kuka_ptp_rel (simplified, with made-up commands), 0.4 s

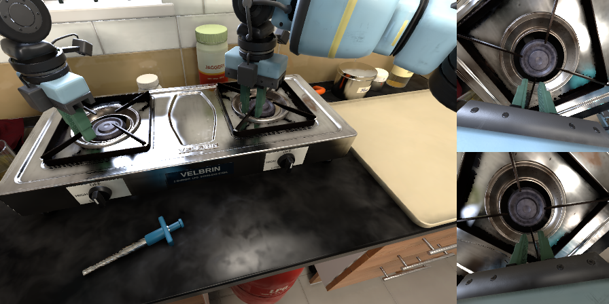R joints 136 24 -96 71 -78 95 -91, 614 -156 953, -1 -1 -100, -66 -75 1, 22. L joints 133 30 -90 76 97 -97 4, 609 196 952, 1 0 -100, -67 -75 -1, 22. Torso joints 330. Base. Head -12 45. Camera 218 -17 1233, 69 -15 -71, -21 -98 0

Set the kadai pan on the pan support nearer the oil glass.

R: PTP_REL {A1 1.62, A2 -2.79, A3 1.71, A4 1.59, A5 1.30, A6 1.84, A7 -0.07}
R: GRIP(37.5)
L: PTP_REL {A1 2.47, A2 4.79, A3 1.71, A4 3.88, A5 1.37, A6 -3.53, A7 4.93}
L: GRIP(37.5)
